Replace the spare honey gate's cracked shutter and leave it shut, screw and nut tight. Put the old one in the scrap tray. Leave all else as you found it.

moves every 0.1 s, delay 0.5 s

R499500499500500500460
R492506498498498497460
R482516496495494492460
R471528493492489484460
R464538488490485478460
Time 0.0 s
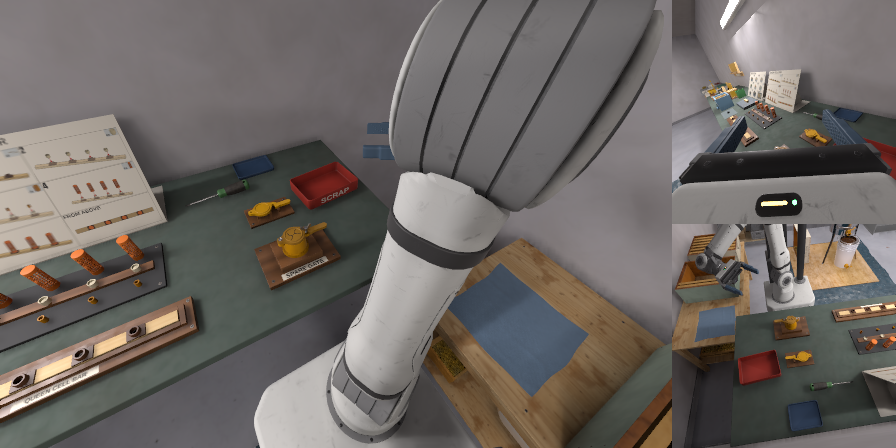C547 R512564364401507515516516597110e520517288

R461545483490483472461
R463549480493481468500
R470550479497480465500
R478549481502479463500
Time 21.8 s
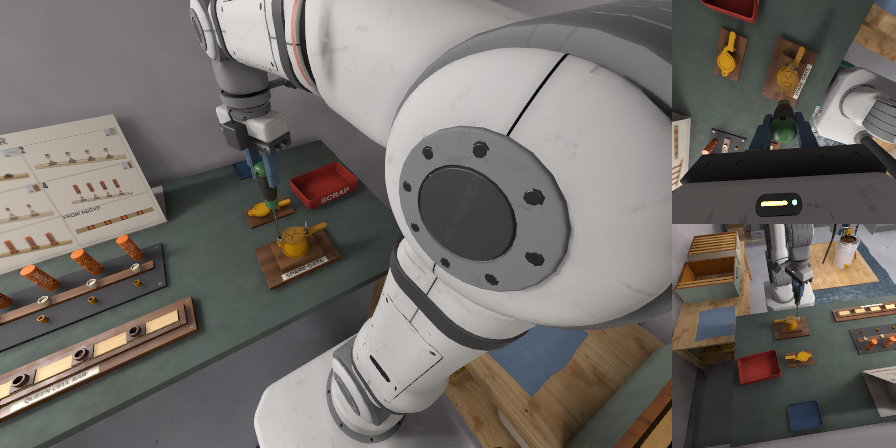C547 R466577350500600500575500434031e518516273

R499500499500563499500
R499500499500562500500
R498501499500562500500
R498501498500563500500
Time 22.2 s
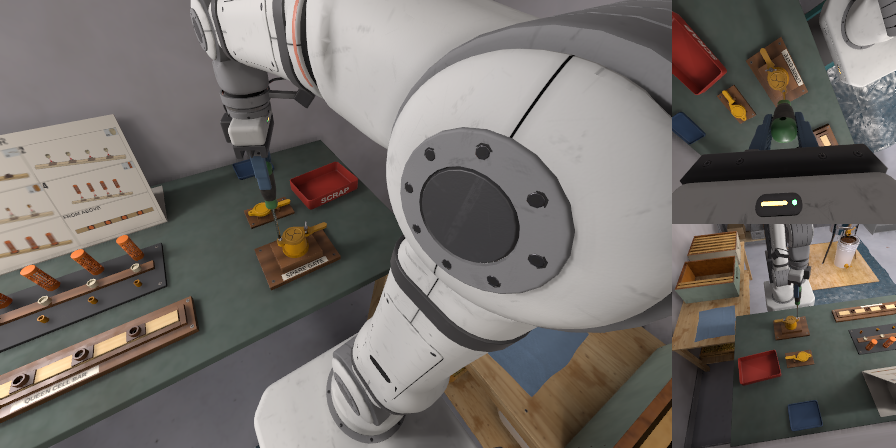C547 R466577350500600500496500400031e518516273

R498500499500563499500
R498500499500562499500
R498500500500562500500
R498500500500563500500
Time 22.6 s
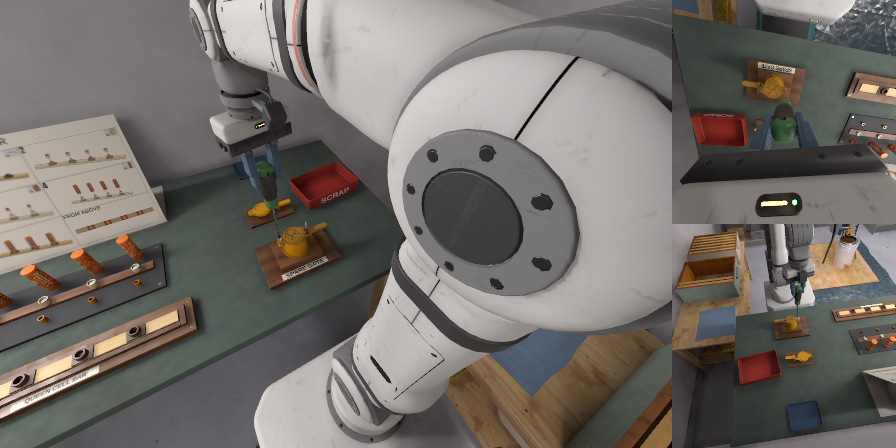C547 R466577350500600500413500450031e518516273

R499500500500563500500
R499501500500563499500
R499503500500558499500
R498505499501537500500
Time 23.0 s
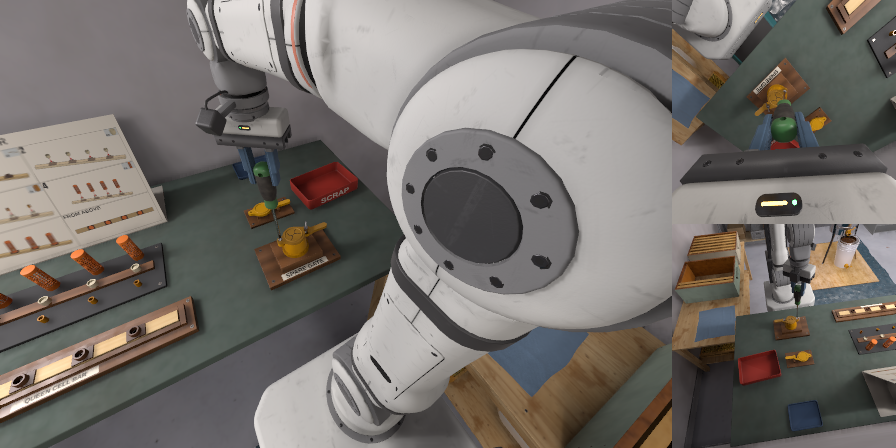C547 R465577350500600500403500525031e518516273

R498507499501515500500
R499505499
hold
hold
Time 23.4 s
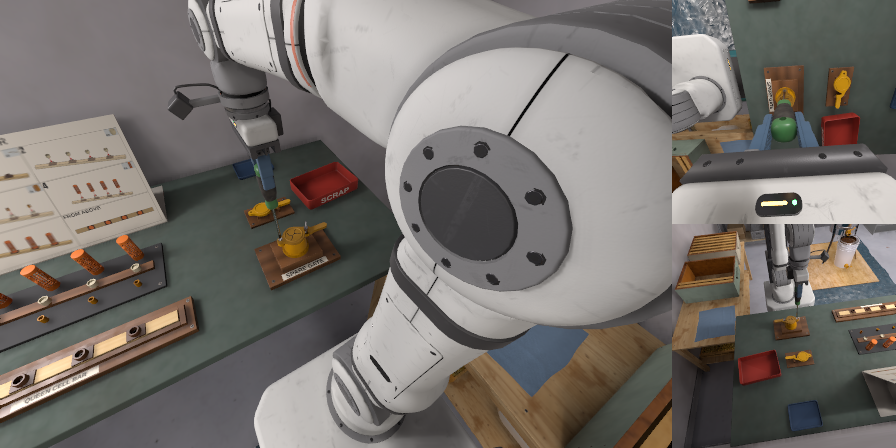C547 R465577350500600500459500591031e518516273

R500503499500475500500
R500502499500450500500
R499502499500438500500
R499502500500437499500
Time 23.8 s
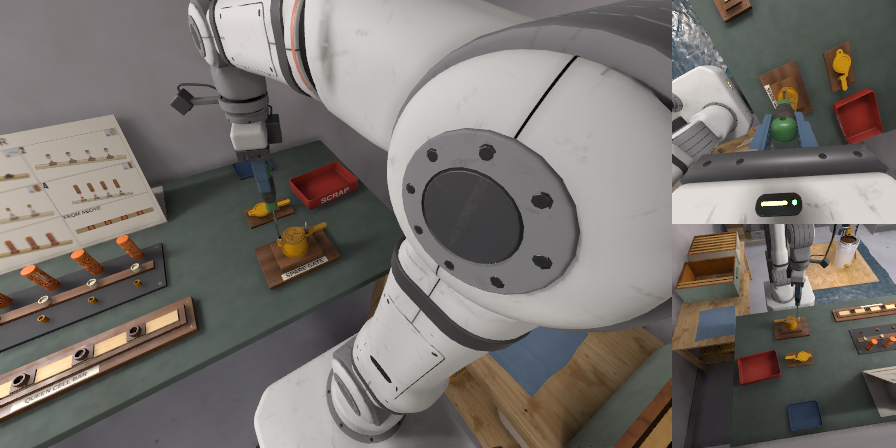C547 R465578350500600501481499598031e518516273

R499502500500436500500
R500502500500436500500
R500502500500436500500
R500502500500436500500
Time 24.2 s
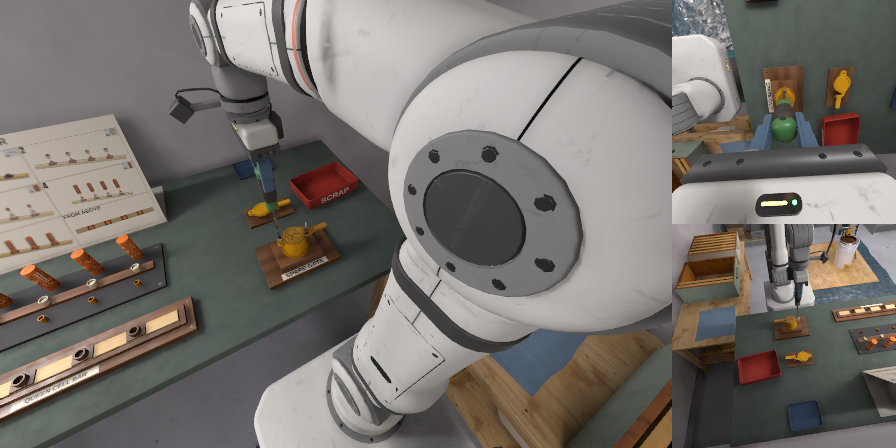C547 R465578350500600501441499581031e518516273

R500502500500436500500
R499502500500436500500
R499502500500437500500
R499502500500437500500
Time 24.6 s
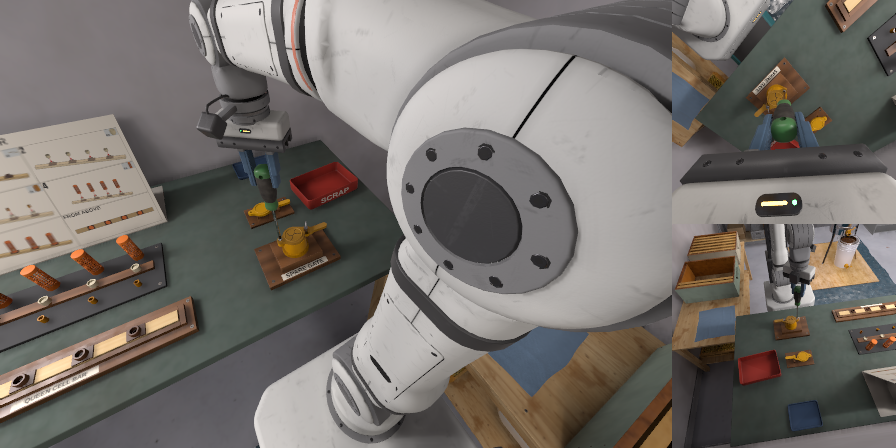C547 R465578350500600500400500494031e518516273

R499502500500436500500
R499502500500436500500
R499502500499436500500
R499502500499436500500
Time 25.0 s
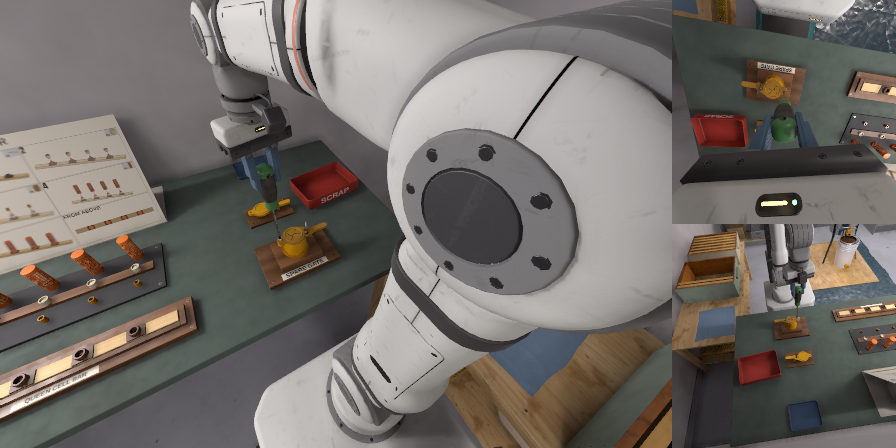C547 R466578350500600500434500425031e518516273

R498502500499436500500
R498502499500436500500
R498502499500436500500
R498502499499437500500
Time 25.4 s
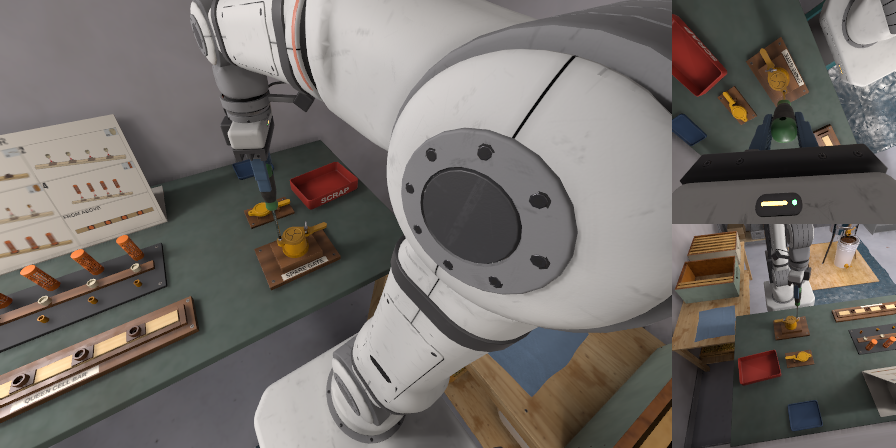C547 R466578350500600500528500404031e518516273

R498502500499437500500
R498502499499440500500
R499499499500461500500
R499496499500488500500
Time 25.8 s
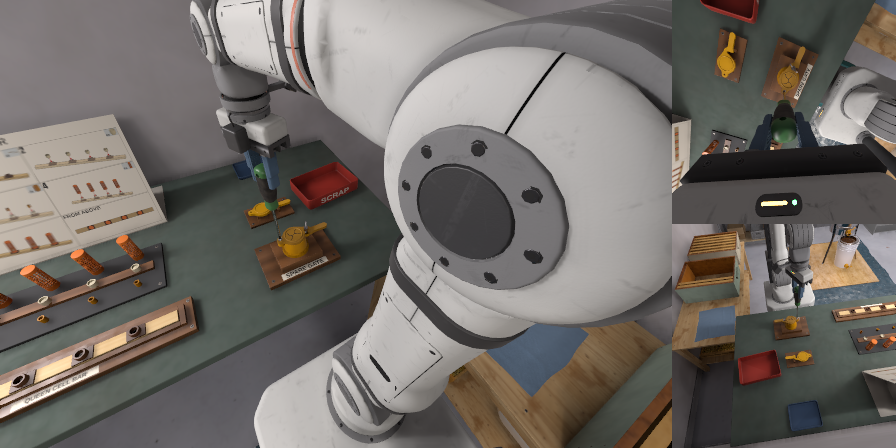C547 R465578351500600501592500462031e518516273

R500496499500521500500
R500498499500546500500
R500500499500559500500
R500500500500562499500
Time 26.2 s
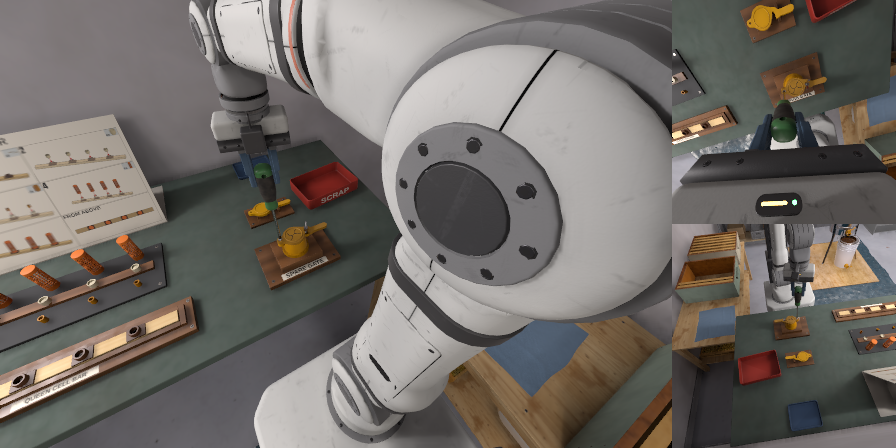C547 R465578351500600500594500533031e518516274

R500500500500563499500
R499500499500563500500
R499500498500562500500
R500500498500562500500
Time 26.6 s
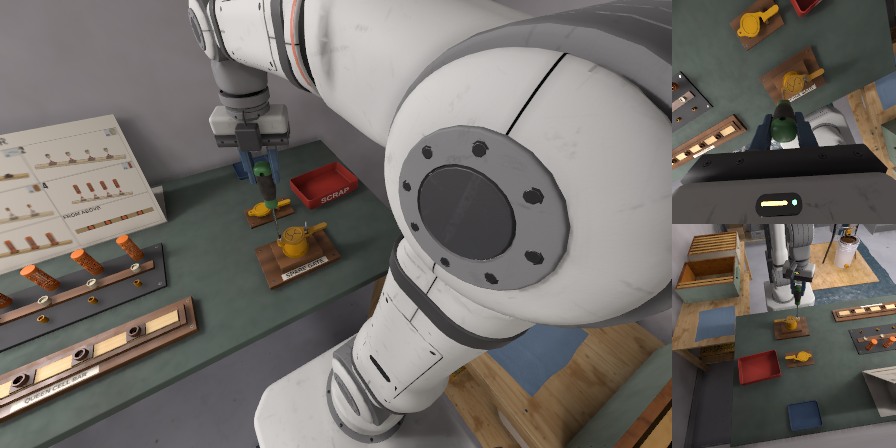C547 R465577350500600500599500484031e518516273

R499500499500563499500
R499500499500563499500
R499500499500562500500
R499501499500562500500
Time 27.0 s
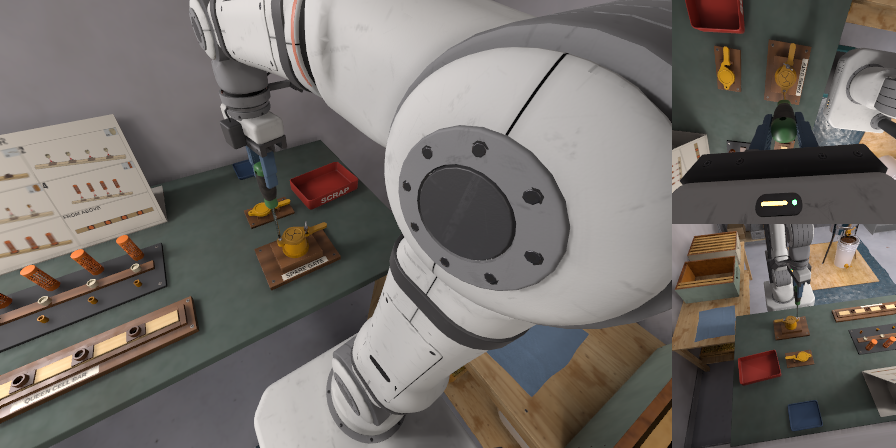C547 R466577350500600500550500413031e518516273

R499500498500563500500
R498500499500563500500
R498500499500562500500
R498500499500562500500
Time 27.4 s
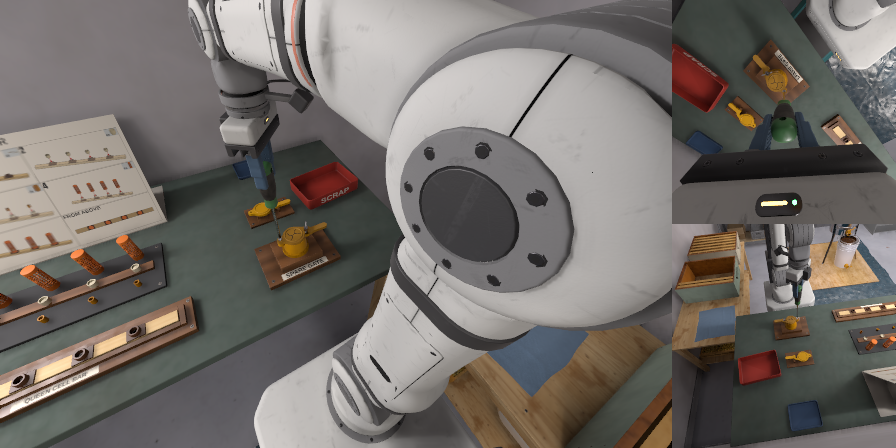C547 R466577350500600500474500404031e518516273

R498500499500563499500
R498500499500563499500
R498501500500562500500
R499501500500562500500
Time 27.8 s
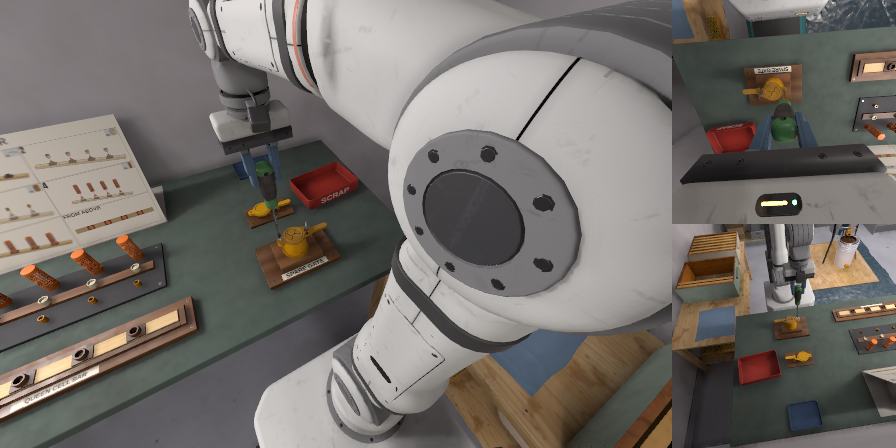C547 R466577350500600500408500460031e518516273

R499501500500563500500
R498502500500559500500
R498504500500538500500
R499505499
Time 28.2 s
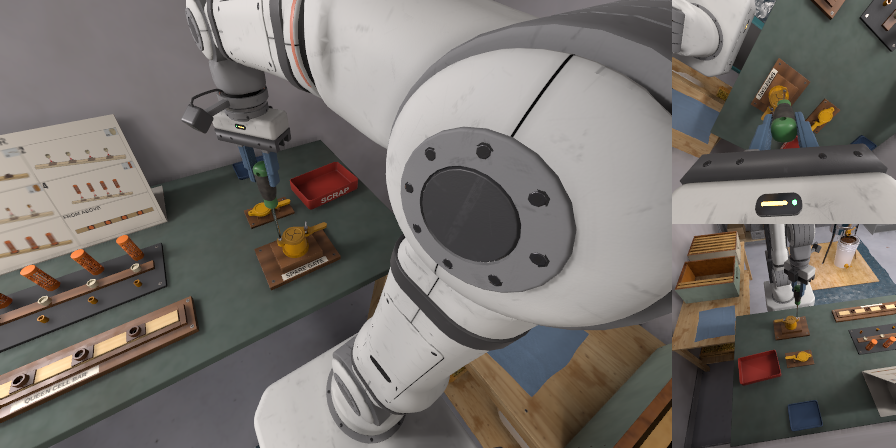C547 R465577350500600500411500546031e518516273

hold
R499503499500500500500
hold
hold
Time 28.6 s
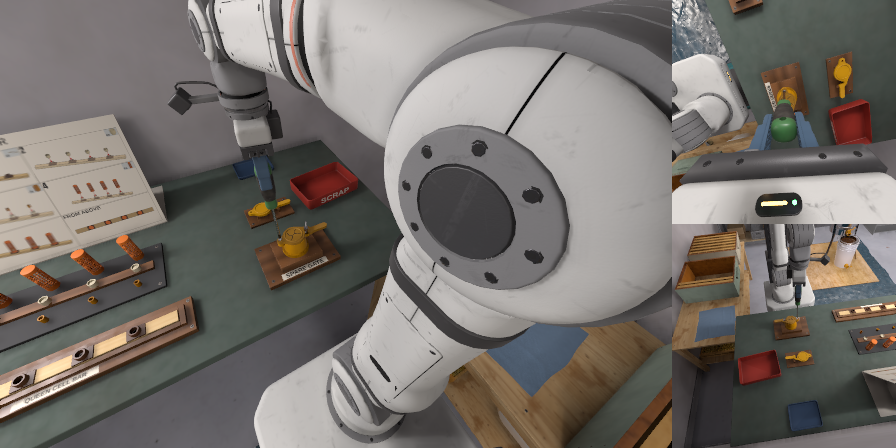C547 R465578350500600500476500597031e518516273

R499502499500475500500
R499502499500450500500
R499502499500437500500
R499502499500436500500
R500502499500436500500
